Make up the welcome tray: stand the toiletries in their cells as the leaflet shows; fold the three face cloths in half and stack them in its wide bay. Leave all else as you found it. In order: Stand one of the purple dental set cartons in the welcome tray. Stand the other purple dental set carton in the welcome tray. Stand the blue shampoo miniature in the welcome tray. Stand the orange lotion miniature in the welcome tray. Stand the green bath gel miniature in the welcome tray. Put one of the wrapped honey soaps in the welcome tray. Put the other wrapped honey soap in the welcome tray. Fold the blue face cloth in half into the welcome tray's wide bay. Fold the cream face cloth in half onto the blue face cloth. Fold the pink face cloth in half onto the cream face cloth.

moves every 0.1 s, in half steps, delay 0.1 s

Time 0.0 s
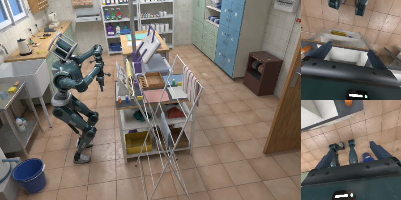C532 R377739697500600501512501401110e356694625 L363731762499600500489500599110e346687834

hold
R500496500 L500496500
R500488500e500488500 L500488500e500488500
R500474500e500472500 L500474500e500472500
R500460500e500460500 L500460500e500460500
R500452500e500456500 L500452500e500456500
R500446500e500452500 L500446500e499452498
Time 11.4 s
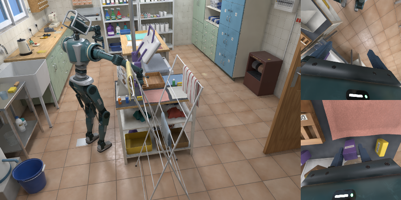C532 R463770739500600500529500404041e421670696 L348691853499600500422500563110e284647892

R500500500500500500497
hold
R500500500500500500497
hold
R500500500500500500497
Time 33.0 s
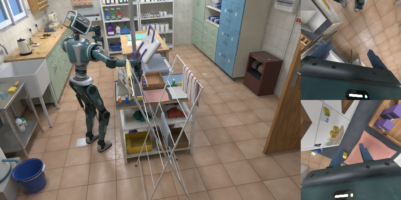C532 R457747738495600506566499575050e409671684 L348691853499600500422500563110e284647892

R488500474503536500500e473508483
R490500473501534502500e473504483
R490500473500534500500e475506486
R488500474500536500500
R488500474500536500500
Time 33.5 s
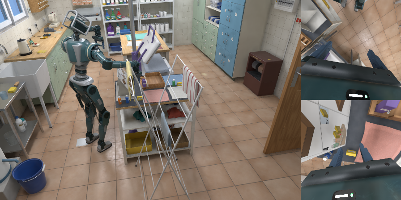C532 R455747731496600508586499551050e401672680 L348691853499600500422500563110e284647892

R490500473501536502500
R490500473501536502500
R488502467501536502500
R485504459501532502500e461506484
R476506440503522500500e446508480
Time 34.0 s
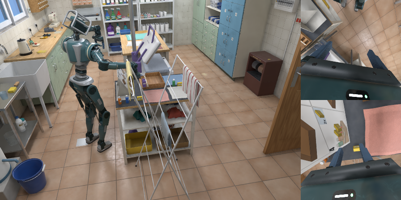C532 R452747724498599510598500520050e394672676 L348691853499600500422500563110e284647892

R469510426504510499500e435504478
R455518421504502499500e429502480
R444522427504498502503e425500483
R439526443501494502500e436488487
R442528461500490500500e454470491
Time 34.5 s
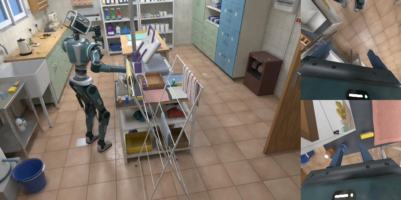C532 R442751706499599514599500510053e377673671 L348691853499600500422500563110e284647892

R452522475500490500500e474462494
R465514483500494500500e490462500
R483508490500496500500e497474500
hold
R500500500
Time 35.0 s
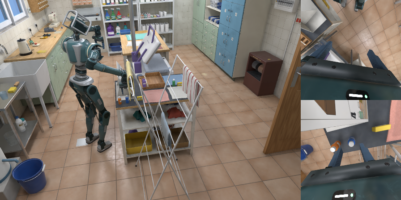C532 R432756699498599514599499516053e370666670 L347691853499600500422500563110e284647892

hold
R500500500
R500506500
R500512500e511492502
R504520502e525488504
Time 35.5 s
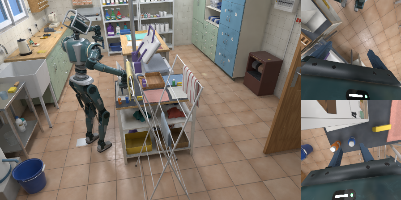C532 R431756699498599514599500517053e370666670 L347691853499600500422500563110e284647892

R503526500500500503497e531494505
R501534502
R502540503
R501540504
R501540504
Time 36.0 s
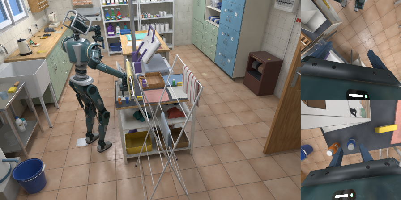C532 R432764700497599514599501517050e377665671 L348691853499600500422500563110e284647892

R498536504
R500530503500500500497
R500524503500500500497e503516500
R500516503e500514500
R500508503e500504500
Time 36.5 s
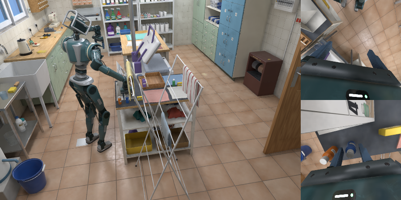C532 R432773701497599514599501516047e381669672 L348691853499600500422500563110e284647892

hold
hold
hold
hold
hold
R499500498500500500497
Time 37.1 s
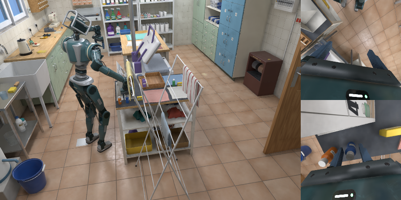C532 R432774701497599514599500516047e381670672 L348691853499600500422500563110e284647892

hold
R500500500500500500497
R500500500500500500497
R500500500500500500497
R500500500500500500497
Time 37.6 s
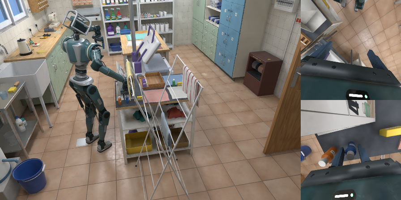C532 R432774701497599514599500516040e381670672 L348691853499600500422500563110e284647892

R500500500500500500497
R500500500500500500497
R500500500500500500497
R500500500500500500497
R500500500500500500497
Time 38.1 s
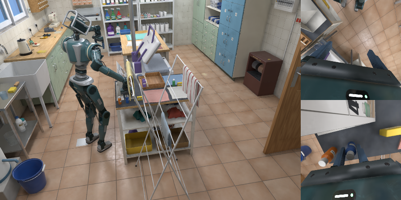C532 R432774701497599514599500516032e381670672 L348691853499600500422500563110e284647892

R500500500500500500497
R500500500500500500497
hold
R500500500500500500497
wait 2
R500488500
R502476499
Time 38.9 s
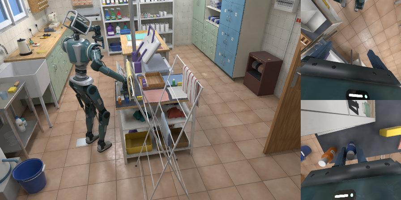C532 R432774701497599514599500516029e381670672 L348691853499600500422500563110e284647892

R502460499
R504450499
R513442501e483480497
R524444502500502500500e492484499
R545456507500506500500e511496502
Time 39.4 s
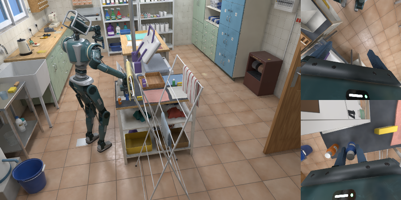C532 R433763701497599514599500516029e378665671 L347691853499600500422500563110e284647892

R561470510500510500500
R569480519500512500500
R564484530500510500500
R547486547
R532488561500502497500e537504513
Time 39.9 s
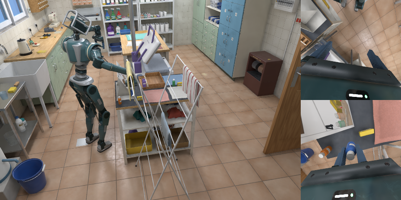C532 R447755705498599514600501509029e387665673 L348691853499600500422500563110e284647892

R520488572e535504514
R514486577e536506516
R511488579e541504519
R509492580e543504521
R504496581500498500500e544506523
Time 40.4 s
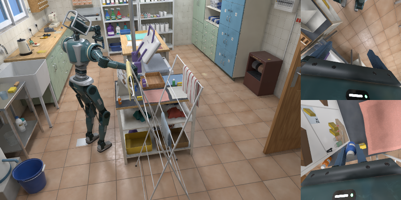C532 R453751723499599514600500508029e397666677 L347691853499600500422500563110e284647892

R503498582
R500500582500496500500
R501500579
R500498582502496499500
R500500582
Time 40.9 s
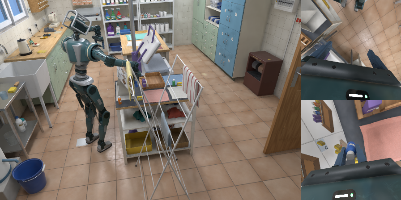C532 R453751744499599513599500510029e409667684 L348691853499600500422500563110e284647892

R500500582500496500500
R499500580
R500500582500496500500
R501500579
R501500579502496499500
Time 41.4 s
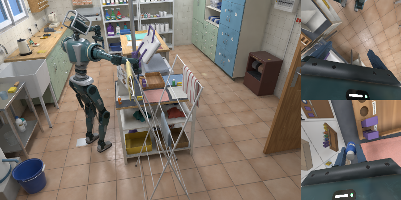C532 R453751765498599513599500513029e421669696 L348691853499600500422500563110e284647892

R501500579
R507500577502496499500
R515504565
R535510548
R554514533e525504551
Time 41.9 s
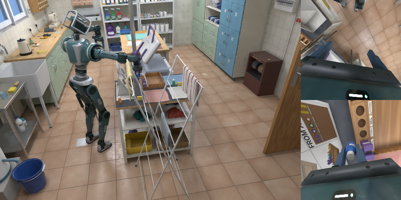C532 R455751784498599514599499516029e431671711 L348691853499600500422500563110e284647892

R561522520e522504551
R555530514500498500500
R535540507
R517546503500500500500
R504542499
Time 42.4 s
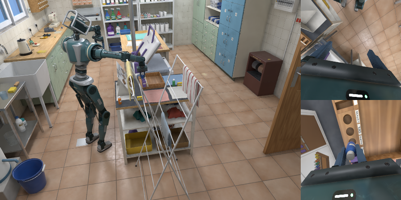C532 R467758790498599514599500517029e436673722 L348691853499600500422500563110e284647892

R502532499
R500516500
R500504500
hold
hold
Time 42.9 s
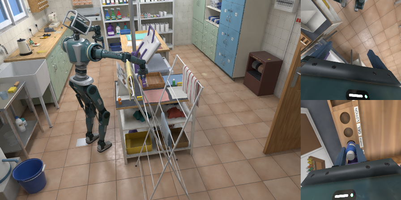C532 R468765790498599514599500516029e437676725 L348691853499600500422500563110e284647892

hold
R500500500
R501502502
R500504503
R500506503
R500508503
R501510502
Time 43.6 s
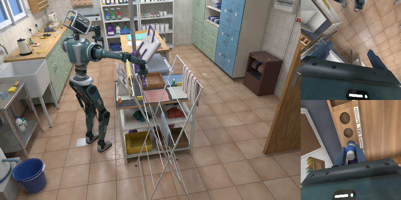C532 R468766791498599514599500516029e437676725 L348691853499600500422500563110e284647892

R500510500
R500510500
R500510500
R500510500
R500510500
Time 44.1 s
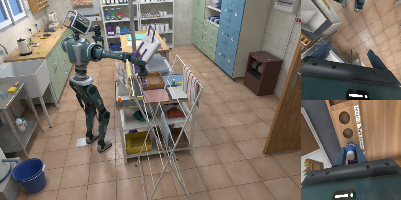C532 R468769791498599514599500516029e437677727 L348691853499600500422500563110e284647892

R500510500
R500510500
R500510500
R500510500
R500500500
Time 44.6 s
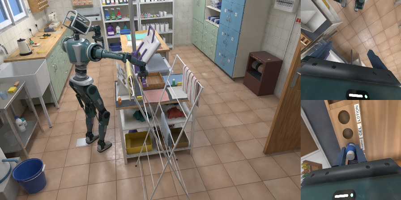C532 R468771791498599514599500516029e437678728 L347691853499600500422500563110e284647892

hold
hold
hold
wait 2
R500500500500500500519
hold
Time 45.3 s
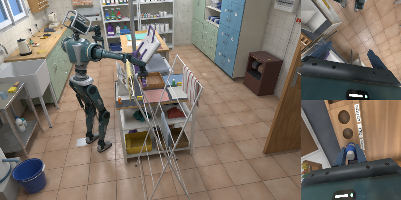C532 R468771791498599514599500516029e437678728 L347691853499600500422500563110e284647892

hold
hold
hold
hold
R500488500
R500476500
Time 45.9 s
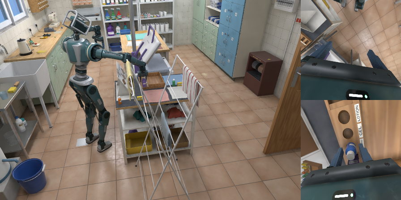C532 R468771791498599514599500516048e437678728 L348691853499600500422500563110e284647892

R500460500
R499448498
R498438497
R494436492498500501500
R484446477
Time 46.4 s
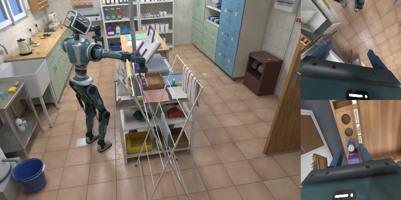C532 R468758790498599514599500516048e436674723 L348691853499600500422500563110e284647892

R475460462
R466474446
R460482438
R461488432
R465492429
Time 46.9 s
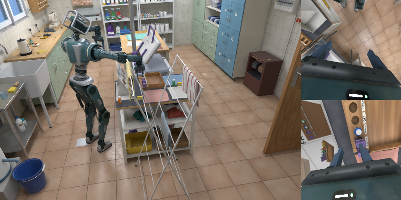C532 R460749778498599513599500517048e430671709 L348691853499600500422500563110e284647892

R476494426500502500500
R483496423
R489498421500504500500
R491500420e452494448
R492500421500502503500e451496454
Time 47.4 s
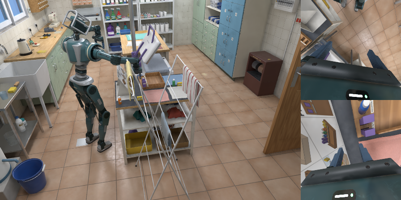C532 R455748758499599514599499514048e418668693 L348691853499600500422500563110e284647892

R493500419500504503500e451500457
R493500419
R491500420500504500500
R493500419
R492500421
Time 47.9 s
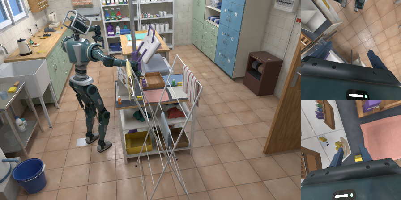C532 R453748737498599514599500511048e405667682 L348691853499600500422500563110e284647892

R489502421498502501500e451494474
R486502419498504501500e450496475
R481504423e449496478
R476506423e451494481
R471508427e447496482
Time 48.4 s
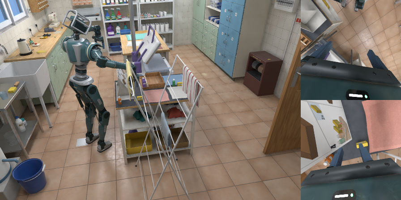C532 R449749717498599514600500510048e392665675 L347691853499600500422500563110e284647892

R465508432e445494483
R454514440500496500500
R446514450500494500500
R436518460498492501500
R429516467500492500500
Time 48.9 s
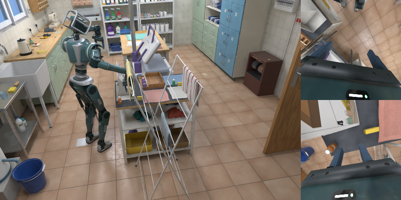C532 R438752701498599514599500512048e378663671 L348691853499600500422500563110e284647892

R424516474500492500500e454460499
R425514478500496500504e472442506
R431518483e490438510
R439524490e507448512
R456540497e533468511
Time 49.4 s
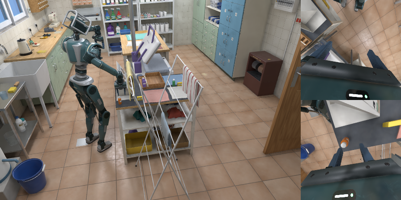C532 R420757695498599513599500516052e368652671 L347691853499600500422500563110e284647892

R474556504e557490510
R490560507500498500500e559512506
R496556508
R499544506
R498532504
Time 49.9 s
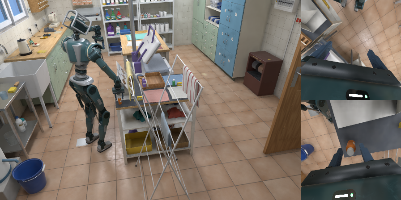C532 R414771697498599513599500517052e380651673 L348691853499600500422500563110e284647892

R501516502
hold
hold
hold
R498500501500500500497
hold
